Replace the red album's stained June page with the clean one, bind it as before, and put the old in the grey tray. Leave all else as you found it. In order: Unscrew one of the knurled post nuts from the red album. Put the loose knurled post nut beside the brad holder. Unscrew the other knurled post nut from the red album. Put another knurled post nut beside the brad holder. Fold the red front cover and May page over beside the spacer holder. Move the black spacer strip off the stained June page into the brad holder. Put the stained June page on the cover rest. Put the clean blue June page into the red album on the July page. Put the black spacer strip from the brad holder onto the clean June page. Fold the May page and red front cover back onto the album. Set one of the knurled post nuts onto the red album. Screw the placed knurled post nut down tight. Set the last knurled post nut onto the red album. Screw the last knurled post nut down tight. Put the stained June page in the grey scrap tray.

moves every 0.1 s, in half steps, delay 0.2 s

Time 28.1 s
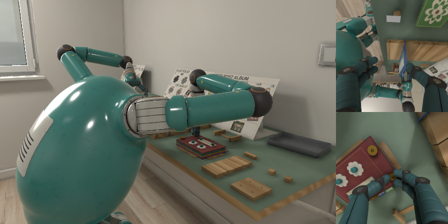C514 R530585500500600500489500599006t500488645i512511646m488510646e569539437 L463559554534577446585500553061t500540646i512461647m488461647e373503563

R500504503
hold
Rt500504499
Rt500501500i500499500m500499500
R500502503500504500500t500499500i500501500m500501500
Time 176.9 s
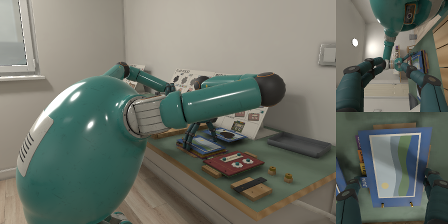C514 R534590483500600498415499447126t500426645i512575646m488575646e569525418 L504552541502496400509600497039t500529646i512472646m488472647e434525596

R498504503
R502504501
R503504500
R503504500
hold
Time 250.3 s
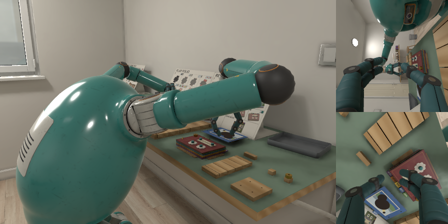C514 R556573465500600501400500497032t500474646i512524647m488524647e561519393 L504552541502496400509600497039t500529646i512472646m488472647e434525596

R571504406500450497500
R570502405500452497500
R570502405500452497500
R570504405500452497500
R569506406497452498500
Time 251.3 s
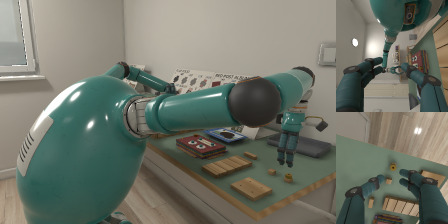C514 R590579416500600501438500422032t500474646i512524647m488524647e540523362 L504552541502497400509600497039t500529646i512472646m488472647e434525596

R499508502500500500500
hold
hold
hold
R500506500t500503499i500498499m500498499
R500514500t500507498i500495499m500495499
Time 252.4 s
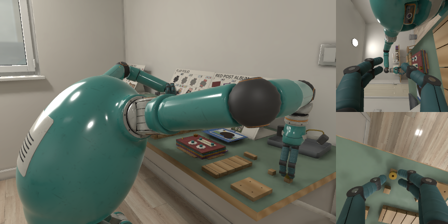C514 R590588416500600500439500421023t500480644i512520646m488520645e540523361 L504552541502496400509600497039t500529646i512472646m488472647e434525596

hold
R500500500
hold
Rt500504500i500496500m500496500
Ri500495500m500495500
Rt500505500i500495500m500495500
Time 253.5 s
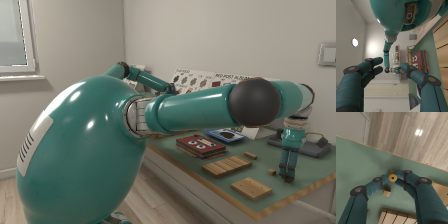C514 R591589416500600500439500421012t500484645i512514647m488514647e540524361 L504552541502496400509600497039t500529646i512472646m488472647e434525596

Rt500505498i500496498m500496498
Rt500509496i500493497m500493497
Rt500511496i500491497m500492497
Ri500491496
Rt500508497i500492497
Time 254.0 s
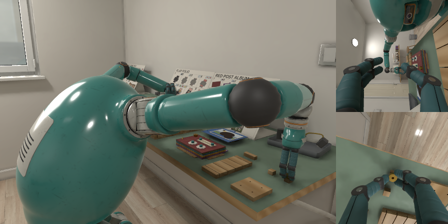C514 R591589416500600500439500421008t500486645i512513647m488512647e540524361 L504552541502496400509600497039t500529646i512472646m488472647e434525596

Rt500506498m500494498
Ri500493498
hold
R500494500
R500488500500498500500
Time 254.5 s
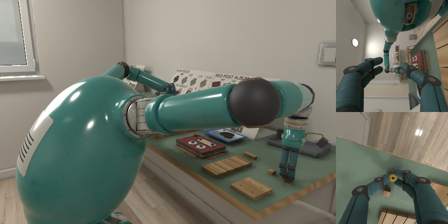C514 R591589416500600500439500421008t500487645i512512647m488512647e540524361 L504552541502497400509600497039t500529646i512472646m488472647e434525596

R500474500500482500500
R498458503500462500500
R485442513498434499500
R470436530498410499500
R444456553498400499500
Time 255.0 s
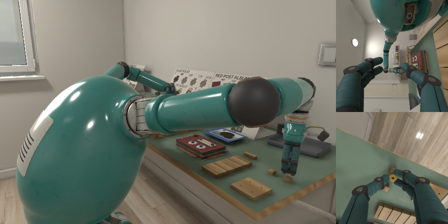C514 R590584416500600500451500413008t500487645i512512647m488512647e539523361 L504552541502496400509600497039t500529646i512472646m488472647e434525596

R423482575500398500500t500508496i500492496m500493497
R413498585500398500500t500510496m500492497
R412502586500398500500
R415502586500400500500t500510496i500492497
R415502586500400500500e548496556
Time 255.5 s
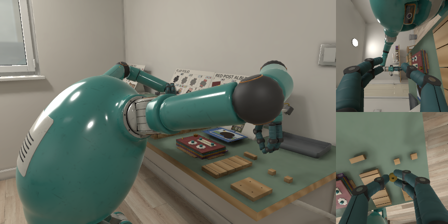C514 R574574432500600500540500408007t500487645i512511646m488511646e543523365 L504552541502496400509600497039t500529646i512472646m488472647e434525596

R412504586500400500500e552494570
R412502586500400500500e554492581
R413504585502400501500e553498596
R413502585502398501500e550500609
R413502585500398500500e545500622
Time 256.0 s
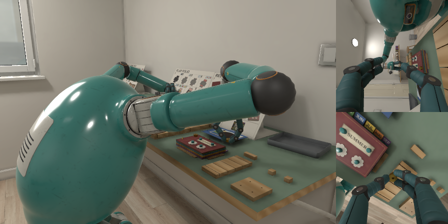C514 R551575456501600499598499480007t500487645i512512646m488511646e557522382 L504552541502497400509600497039t500529646i512472646m488472647e434525596

R413502585500400500500t500508497i500493498m500493498e534498634
R413504585500400500500t500507497i500494498m500494498e522502640
R417504583502400501500m500495498e507508639
R431514568502406501500e499518617
R450524550502418501500t500508497i500493497m500494497e497524583
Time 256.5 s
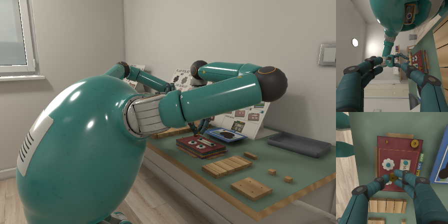C514 R527576480501600500572500570008t500487645i512512647m488511647e568521417 L504552541502497400509600497039t500529646i512472646m488472647e434525596

R472528527502452501500t500509496i500492497m500492497e499522544
R491526508t500507498i500494498m500494498e499516517
R500516500501498498500
R501508498
Rt500507497
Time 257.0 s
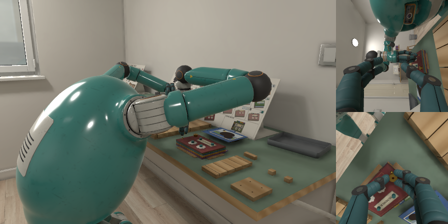C514 R516581492500600500521500598007t500487645i512512647m488511646e567526437 L504552541502496400509600497039t500529646i512472646m488472647e434525596

R500500500
hold
hold
R500506497
R498512496
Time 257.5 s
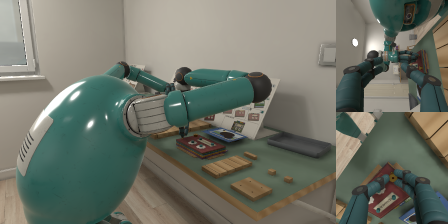C514 R516582491500600500521500598008t500487645i512512647m488512647e568527437 L504552541502496400509600497039t500529646i512472646m488472647e435525596

R500510497
R500506500
R500504500
R498504499
hold
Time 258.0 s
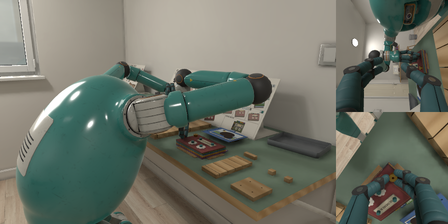C514 R516584491500600500521500598008t500487645i512512647m488512647e568528437 L504552541502496400509600497039t500529646i512472646m488472647e435524596

R498502499
R501502498
R501504498
hold
R500502500
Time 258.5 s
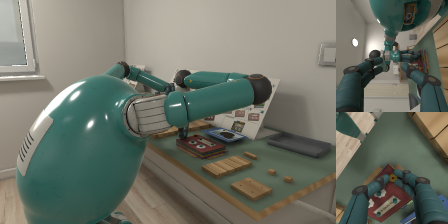C514 R516585491500600500521500598008t500487645i512512647m488512647e568528437 L504552541502496400509600497039t500529646i512472646m488472647e434524596

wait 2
Rt500503499i500497499m500497499
R500498500t500501500i500499500m500500501
R500496500500498500500t500499500i500502500m500502500
Rt500497500i500503500m500503500
R500498500500498500500t500496499i500504499m500504499
R500498500500496500500t500493500i500508500m500508500
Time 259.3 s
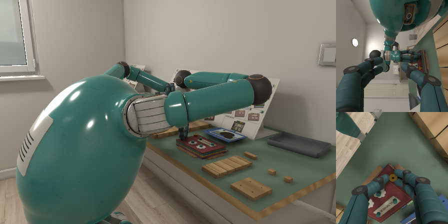C514 R516585491500600500521500598010t500486646i512513647m488513647e568529437 L504552541502496400509600497039t500529646i512472646m488472647e435525596

R500500500500494500500i500506500m500506500
R500500500500486500500i500504500
R500500500500450500500
R500500500500412500500e500510503
R500500500501394498500
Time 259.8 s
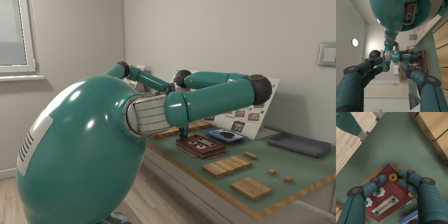C514 R516585491500600500514500599025t500478646i512521647m488520647e568529437 L504552541502496400509600497039t500529646i512472646m488472647e435525596

R500500500501400498500
R500500500500436500500
hold
hold
hold
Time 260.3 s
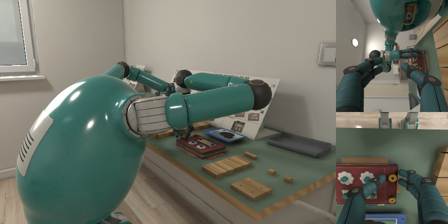C514 R516585491500600500439500579026t500478646i512521647m488521647e569533438 L504552541502497400509600497039t500529646i512472646m488472647e434525596

R500502503500502500500t500505500i500494500m500494500
R500502503500504500500
R500502503500504500500t500506500i500494500m500494500
R502500501500504500500t500506500i500494500m500494500
R502500501500506500500t500505500i500494500m500494500
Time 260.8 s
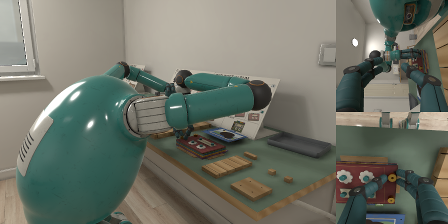C514 R516585491500600500440500580017t500482646i512516647m488516647e569533438 L504552541502496400509600497039t500529646i512472646m488472647e434525596

R500500500500506500500t500500499i500494500m500494500
R499500502500506500500t500499499i500499499m500494499
R500500500500514500500t500506498i500497498m500497498e500492500
R500500500500552500500t500511497i500495498m500496498
R500500500500588500500t500512496i500495498
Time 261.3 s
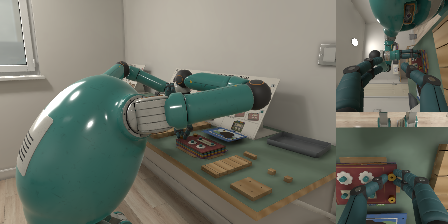C514 R516585491500600500444500583010t500483646i512511647m488510647e569533438 L504552541502496400509600497039t500529646i512472646m488472647e434525596

R500500500499604502500i500494498m500494497e498482496
R500500500499608502500i500493497m500493497
R500500500499610502500t500511496i500492497m500492497e496478495
R500498500500610503500t500512496m500491497
R502498501500610500500t500512495i500492497
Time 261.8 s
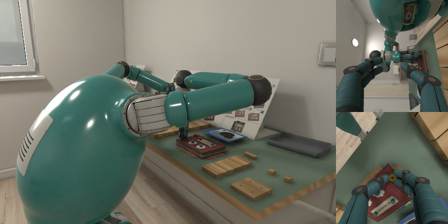C514 R516585491500600500526500596007t500486646i512511646m488510647e568529438 L504552541502496400509600497039t500529646i512472646m488472647e435524596

R502500501500608500500e494478498
R502500501499608502500
R502498501499610502500
R502498501499610502500
R502500501500608500500e495478496
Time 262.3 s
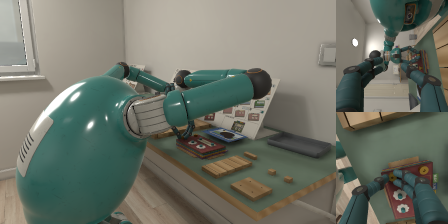C514 R515585491500600500596500527007t500486646i512511646m488510647e567524437 L504552541502497400509600497039t500529646i512472646m488472647e434525596

R503500500500608500500
R503500500499610502500
R503500500499610502500e494478495
R502498501499608502500
R500498500500608500500
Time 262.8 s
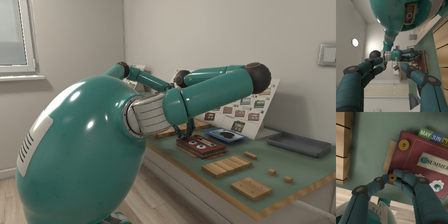C514 R516585491500600500573500431007t500486646i512511646m488510647e566520436 L504552541502496400509600497039t500529646i512472646m488472647e434525596

R501500498499610502500
R501500498499610502500e492480497
R500498500499608502500
R500498500499608502500e490474497
R500500500499610502500
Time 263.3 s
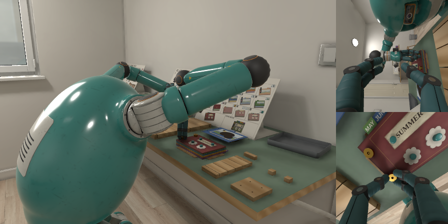C514 R516585491500600500478500402007t500486646i512511646m488510647e564514435 L504552541502496400509600497039t500529646i512472646m488472647e434525596

R500498500500610500500
R500498500500608500500 L500500500
R500498500499608502500e490478497
R497498500499608502500
R497498500499608502500
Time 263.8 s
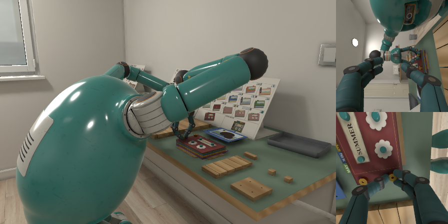C514 R516585491500600500405500468007t500486646i512511646m488510647e562509435 L504552541502496400509600497039t500529646i512472646m488472647e434525596

R500500500500602503500
R500498500502564501500e492486497
R499498502500522500500
hold
hold
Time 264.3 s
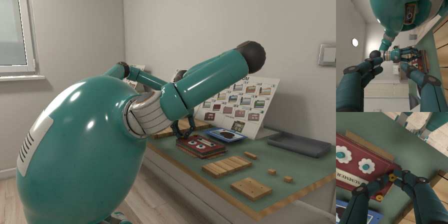C514 R516585491500600500411500545007t500486646i512511646m488510647e559504434 L504552541502497400509600497039t500529646i512472646m488472647e434525596

Rt500509496i500495498m500494497
R499498502500498500500t500503499i500498499m500498499
R499496502500494500500t500499500i500501500m500501500
R500496500500484500500t500498500i500502500m500502500
R500496500501450498500t500497500i500503500m500504500
R500498500501412498500t500497500i500504500m500505500e507514500
R500500500501396498500t500494500i500507500m500509500
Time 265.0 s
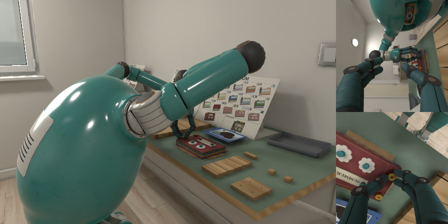C514 R516585491500600500409500540011t500483646i512512647m488511647e559504434 L504552541502496400509600497039t500529646i512472646m488472647e434525596

R501500498501394498500t500497500m500507500
R501502498501392498500t500499499e509522502
R500502500500392497500m500501500
R500500500500392497500
R500500500501394498500e506516502
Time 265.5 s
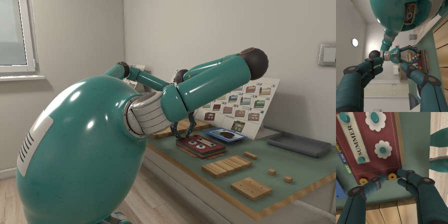C514 R516585491500600501413500451024t500479646i512519647m488520647e562509434 L504552541502497400509600497039t500529646i512472646m488472647e434525596

R500500500500394500500
R500500500501392498500
R500502500501392498500e506518502
R500500500501392498500
R500498500501394498500
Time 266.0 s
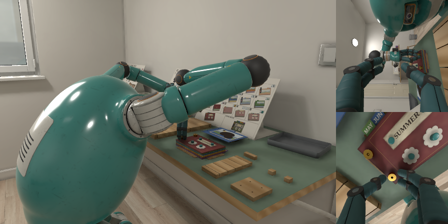C514 R516585491500600500496500400024t500479645i512520647m488520647e564515435 L504552541502496400509600497039t500529646i512472646m488472647e434525596

R500500500501394498500e505516504
R500502500501392498500
R500500500501392498500
R501500498500394497500e505518504
R500500500500394497500
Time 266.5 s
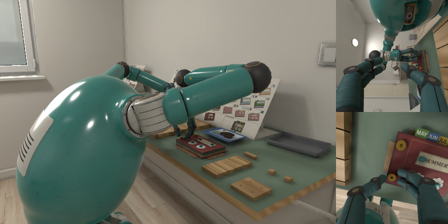C514 R516585491500600501583501444024t500479645i512520647m488520647e566520436 L504552541502496400509600497039t500529646i512472646m488472647e434525596

R500500500501392498500e503516502
R500500500500392500500
R500500500500392500500e503514502
R500500500501394498500
R500500500501394498500
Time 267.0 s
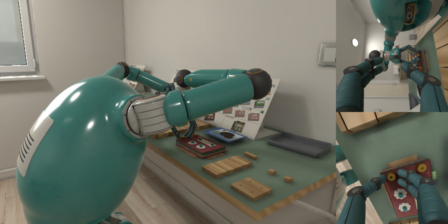C514 R516585491500600500591500541024t500479645i512520647m488520647e567525437 L504552541502497400509600497039t500529646i512472646m488472647e434525596

R500500500501392498500e503516502
R500500500501392498500
R500500500501392498500
R500500500501392498500e502516504
R500500500500400497500
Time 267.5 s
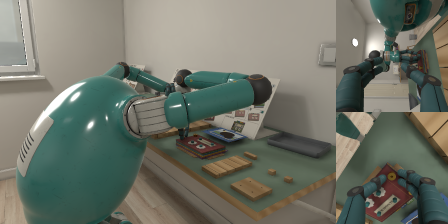C514 R516585491500600500514500599024t500479645i512520647m488520647e568529437 L504552541502496400509600497039t500529646i512472646m488472647e434525596

R500502500498438499500
hold
hold
hold
R500500500500502500500t500505500i500495500m500494500
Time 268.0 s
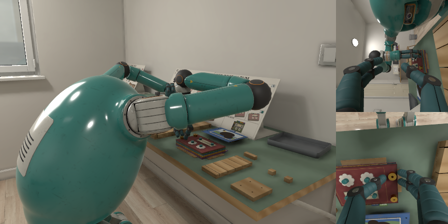C514 R516585491500600500448500585024t500479645i512520647m488520647e568533439 L504552541502496400509600497039t500529646i512472646m488472647e434525596

R500502500500504500500
R500504500500504500500i500495500m500494500
R500504500500504500500t500505500i500494499m500494499
R500502500500504500500t500502501i500495500m500494500
R500500500500506500500t500499500i500495500m500494500
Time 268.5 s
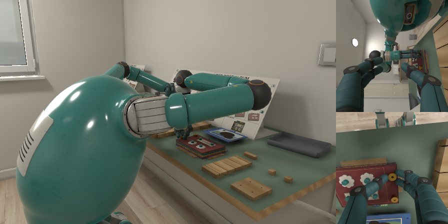C514 R516585491500600500450500587014t500484645i512515647m488514647e569533439 L504552541502496400509600497039t500529646i512472646m488472647e434525596

R500500500500508500500i500501500m500495500
R500500500500514500500t500505498i500498499m500498499
R500500500500550500500t500510497i500495498m500496498e499488494
R500500500500586500500t500511497i500494498m500496497
R500500500500602503500t500509497i500494498m500495497
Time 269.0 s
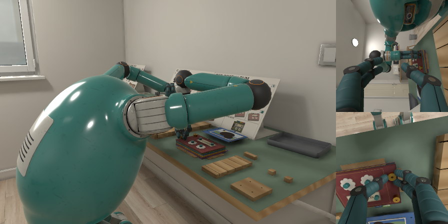C514 R516585491500600500461500592009t500484645i512513647m488509647e568533439 L504552541502496400509600497039t500529646i512472646m488472647e434525596

R500500500500606503500e498484493
R500500503499608502500t500510496i500493497m500494497
R500500503499608502500t500511496i500492497m500493497e495476496
R500498503500606500500t500512495
R500498503500606500500
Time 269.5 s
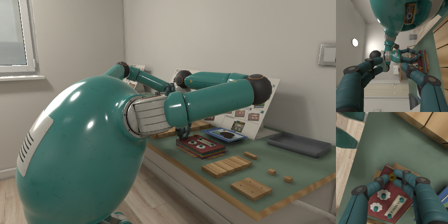C514 R516586491500600500554501584007t500485646i512511646m488509646e568528437 L504552541502497400509600497039t500529646i512472646m488472647e434525596

R502500501499606502500
R502500501499608502500e496480495
R502498501500608500500
R502498501500606500500
R502500501499606502500
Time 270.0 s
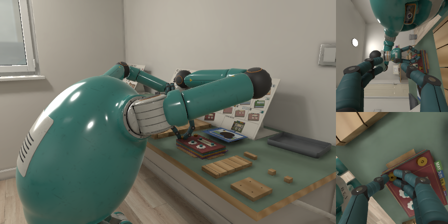C514 R515585491500600500600500499007t500486646i512511646m488509646e567523437 L504552541502496400509600497039t500529646i512472646m488472647e434525596

R502500501499608502500e495480496
R503500500500608500500
R503498500500606500500
R503500500499606502500e494480495
R503500500499608502500
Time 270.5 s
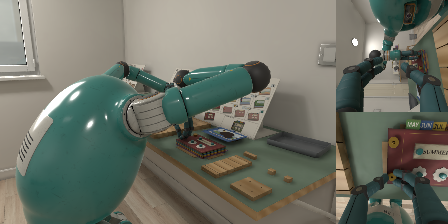C514 R515586491500600500552500415007t500486646i512511646m488509646e566519436 L504552541502496400509600497039t500529646i512472646m488472647e434525596

R503498500499606502500
R501498498499606502500e492480497
R501500498499608502500
R500500500499608502500
R500498500499606502500e491478498
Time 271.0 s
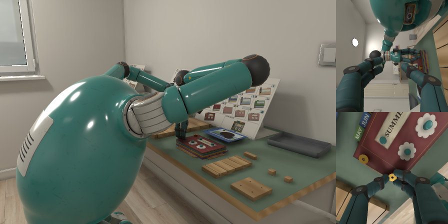C514 R516585491500600500456500410007t500486645i512511646m488509646e564514435 L504552541502496400509600497039t500529646i512472646m488472647e434525596

R500498500499606502500
R500498500499606502500
R498500499499606502500e490478497
R498498499499606502500
R498498499499600502500
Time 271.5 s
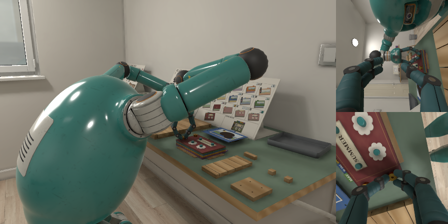C514 R516586491500600500401500490007t500486645i512512646m488509646e562509435 L504552541502496400509600497039t500529646i512472646m488472647e434525596

R500498500500562500500
R499498502500522500500
hold
hold
Rt500508497i500494498m500495498
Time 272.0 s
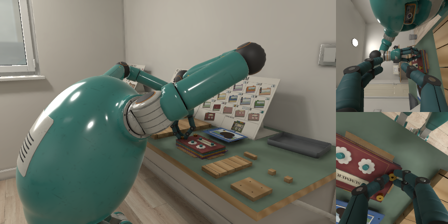C514 R516586491500600500411500546007t500486645i512512646m488509646e560505435 L504552541502496400509600497039t500529646i512472646m488472647e434525596

R498498499500498500500t500503499i500498499m500498499
R498496499500494500500t500499500i500501500m500501500
R500496500500484500500t500498500i500502500m500502500
R500496500500450500500t500497500i500503500m500503500e503504500
R500498500501414498500t500496500i500504500m500504500
R500500500501396498500t500495500i500506500m500508500
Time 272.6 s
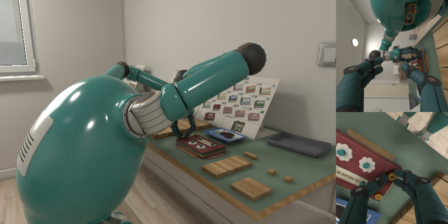C514 R516585491500600500407500536011t500483646i512513647m488511646e560505435 L504552541502496400509600497039t500529646i512472646m488472647e434525596

R500502500501392498500t500497500m500507500e510520500
R500500500501392498500
R500500500501392498500
R500500500501394498500e507516500
R500500500501394498500m500501500
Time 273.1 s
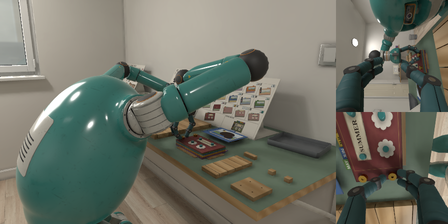C514 R516585491500600500418500442023t500479646i512519647m488519646e562510435 L504552541502496400509600497039t500529646i512472646m488472647e434525596

R500500500501392498500
R501500498500392497500e508518503
R500500500500392497500
R500500500501392498500
R500502500501392498500e507520500
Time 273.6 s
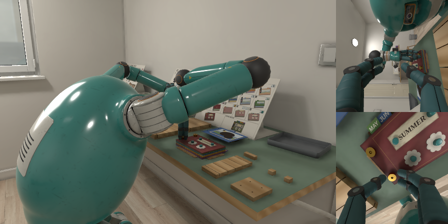C514 R516585491500600500506500400024t500479646i512520647m488520646e565515435 L504552541502497400509600497039t500529646i512472646m488472647e434525596

R500500500501394498500
R500500500500394500500e503514502
R500500500500392500500
R500500500501392498500
R500500500501392498500e505518504
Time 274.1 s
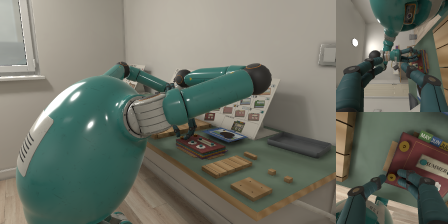C514 R516585491500600500588500452024t500479646i512520647m488520646e566520436 L504552541502496400509600497039t500529646i512472646m488472647e434525596

R500500500501392498500
R500500500501394498500e503514502
R500500500501394498500
R500500500501392498500
R500500500501392498500e503516502
